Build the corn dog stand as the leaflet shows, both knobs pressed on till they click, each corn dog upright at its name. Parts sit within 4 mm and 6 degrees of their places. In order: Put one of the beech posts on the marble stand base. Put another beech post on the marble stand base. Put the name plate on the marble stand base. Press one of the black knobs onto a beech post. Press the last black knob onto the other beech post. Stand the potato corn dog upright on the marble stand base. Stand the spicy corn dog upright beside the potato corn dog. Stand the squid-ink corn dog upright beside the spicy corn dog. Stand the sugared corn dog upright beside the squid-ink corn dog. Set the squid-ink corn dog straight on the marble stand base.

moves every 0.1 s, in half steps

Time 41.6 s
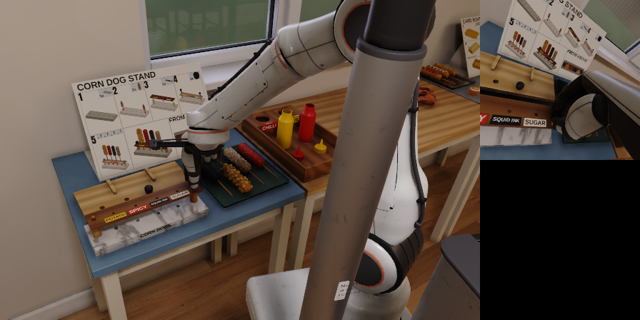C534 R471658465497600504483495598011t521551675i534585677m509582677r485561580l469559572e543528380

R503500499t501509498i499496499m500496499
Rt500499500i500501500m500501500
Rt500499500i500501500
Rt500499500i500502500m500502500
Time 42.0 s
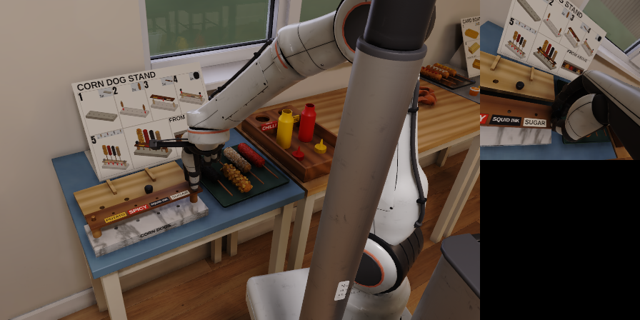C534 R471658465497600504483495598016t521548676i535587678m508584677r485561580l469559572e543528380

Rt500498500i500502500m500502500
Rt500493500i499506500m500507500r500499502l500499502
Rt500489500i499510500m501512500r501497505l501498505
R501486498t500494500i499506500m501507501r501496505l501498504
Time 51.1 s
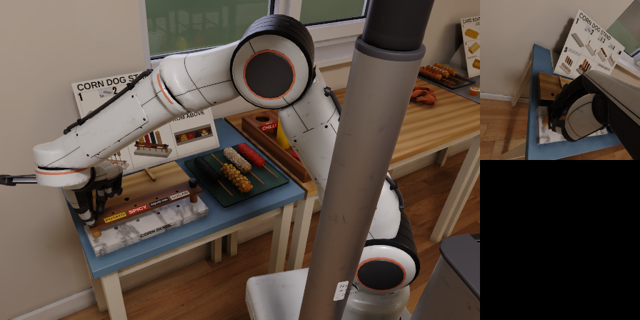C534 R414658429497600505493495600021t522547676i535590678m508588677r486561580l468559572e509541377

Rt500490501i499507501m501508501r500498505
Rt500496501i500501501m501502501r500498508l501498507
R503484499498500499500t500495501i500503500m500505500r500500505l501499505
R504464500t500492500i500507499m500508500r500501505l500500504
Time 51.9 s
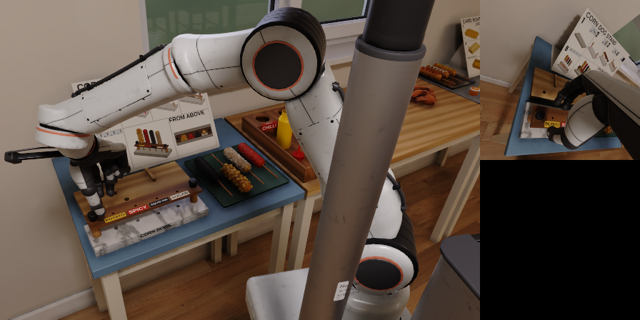C534 R421650434515599494483509598052t521530676i534604678m509603678r486558592l470556584e513539381

R558490548469472462500
R562494548466468464500
R565494550463466468500
R569496552461462476500
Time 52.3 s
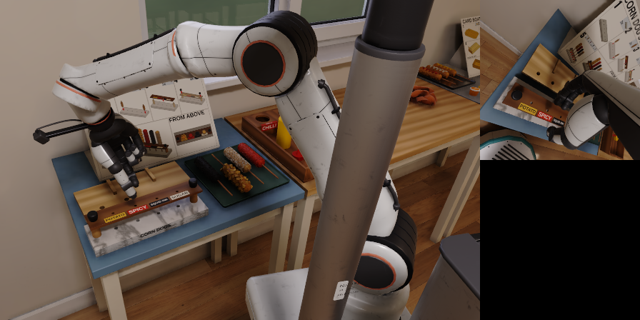C534 R436648445544587477468539586053t522529676i534603678m509603678r486557593l469556585e511543390

R572498554455458481500
R572500552454456490500
R574502551454454498500
R575500549459454505500
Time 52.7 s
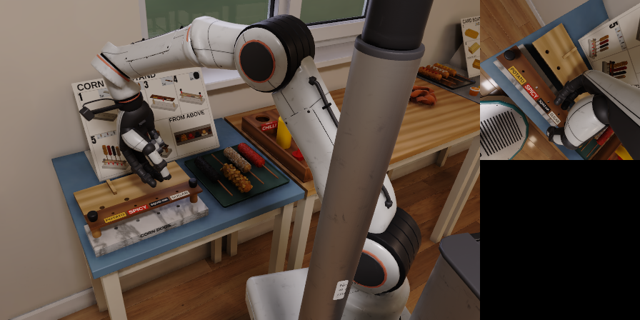C534 R453647456561572468449567554053t522529676i534603678m509603678r486557593l469556585e512547402

R575498549461454513500
R575496546463454522500
R576496545468454529500
R577498546473456535500
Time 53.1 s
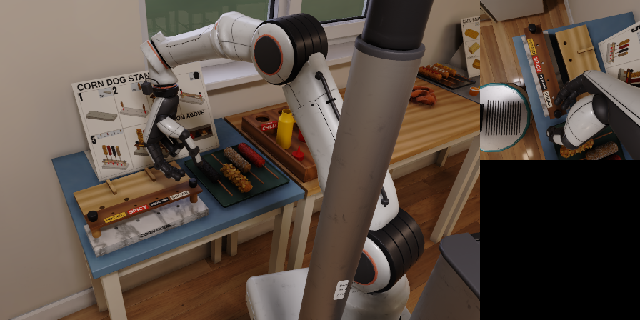C534 R469647467562573470426567512053t522529676i534603678m509603678r486557593l469556585e520548412

R577500543478458538500
R577506543485458543500
R580514542492458547500
R581522541500460549500
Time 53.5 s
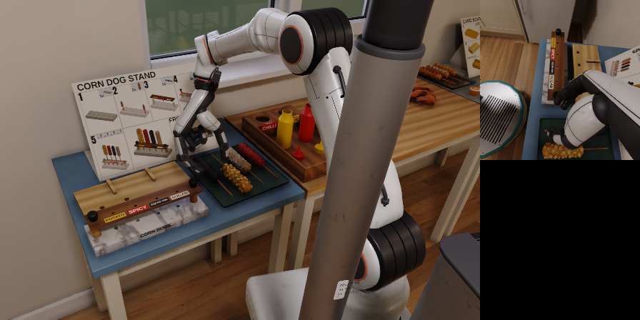C534 R485650477544587479411539478053t522529676i534603678m509603678r486557593l469556585e532546417

R576526538504462550500
R574530537509466550500
R572532535512468550500
R561530531511474542500
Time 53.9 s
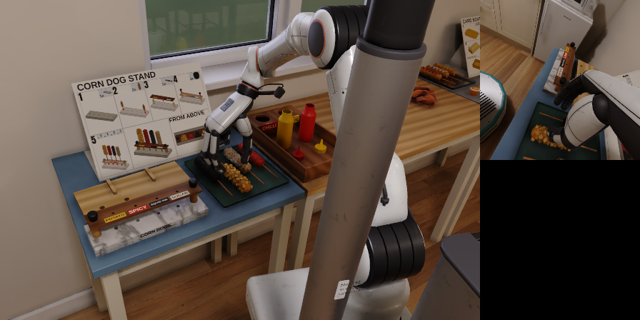C534 R499657486511599492411507455053t522529676i534603678m509603678r486557593l469556585e543545421

R548530525509478534500
R529530513506486520500
R514528504502494508500
R503516499
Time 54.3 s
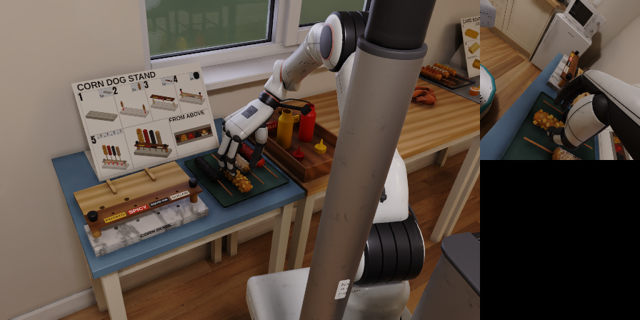C534 R505664490493600497416493445053t522529676i534603678m509603678r486557593l469556585e548549427

R501504498500498500500
hold
hold
hold
hold
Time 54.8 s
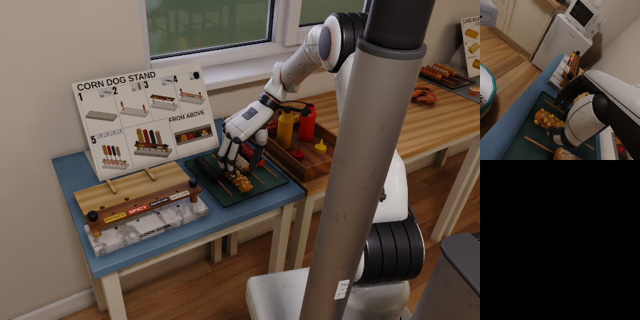C534 R505664490494600497417493445053t522529676i534603678m509603678r486557593l469556585e548549427

hold
R499498497
hold
hold
R501502498
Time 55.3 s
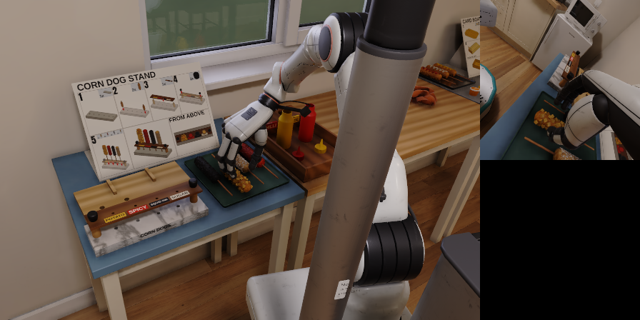C534 R505664490494600497417493445053t522529676i534603678m509603678r486557593l469556585e548549427

R502514501501500498500
R503528502
R502534501
R501534498500500500500
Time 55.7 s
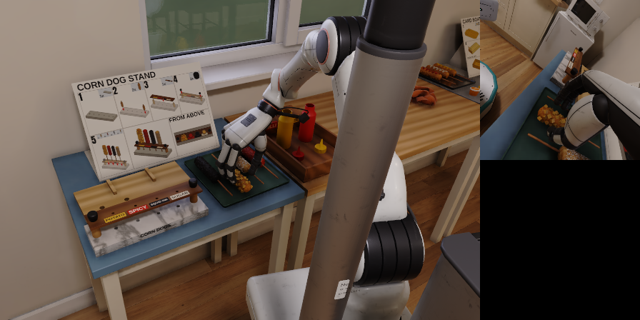C534 R505671491495600497417494445053t522529676i534603678m509603678r486557593l469556585e548551429

R499530497
R499526497
R501514498
hold
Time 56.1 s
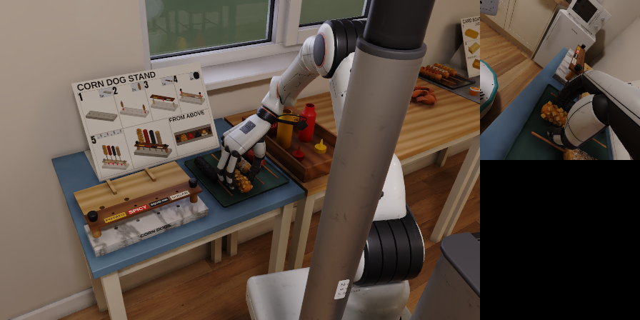C534 R505675490495600497417494445053t522529676i534603678m509603678r486557593l469556585e547554432

hold
hold
R501498498t501510500i496491500m496490500
hold
Ri497492500
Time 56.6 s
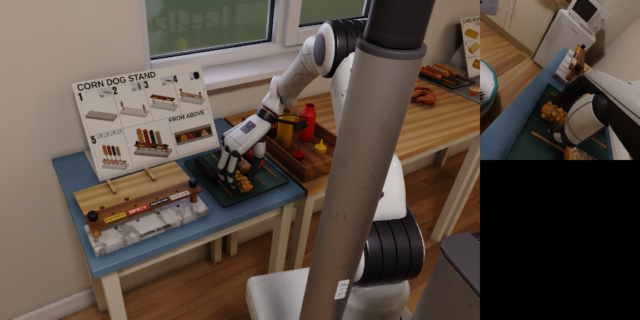C534 R505675490494600497417494445039t522536677i531597678m506596678r486557593l469556585e547554431

Rt500504500m500496499
Rt500506500i499494499m500494499
Rt500509499i499493498m501493498
Rt501512499i499491498m501493499
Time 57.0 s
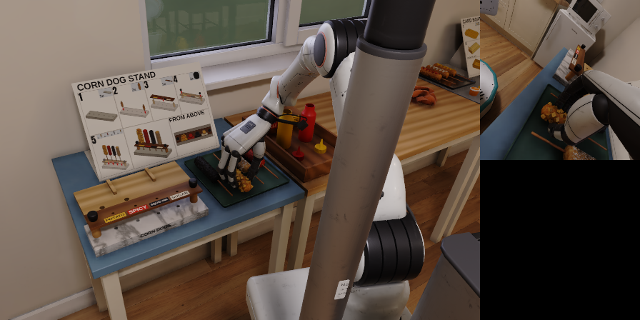C534 R505675490494600497417494445036t522536678i530594678m505594678r486557593l469556585e547554431

Rt501515498i499491498m501493498
Rt501517496i500491497
Rt501518495i500492497m500494497
hold
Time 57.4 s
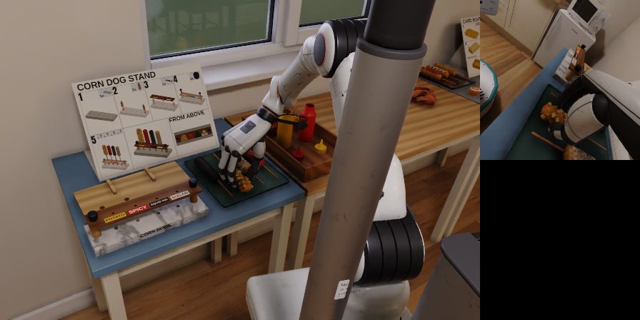C534 R505675490495600497417494445035t523537677i530594678m506593678r486557593l469556585e547554431

hold
R501476498
R498452496497502501500
R478428486486510503500
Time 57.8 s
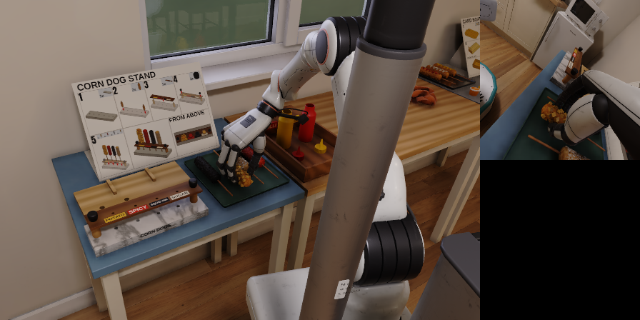C534 R504669490494600495416492446035t523537677i530594678m506594678r486557593l469556585e548552430

R456420475474520505500
R437418465461528506500
R429426458453532508500
R423430454450534509500
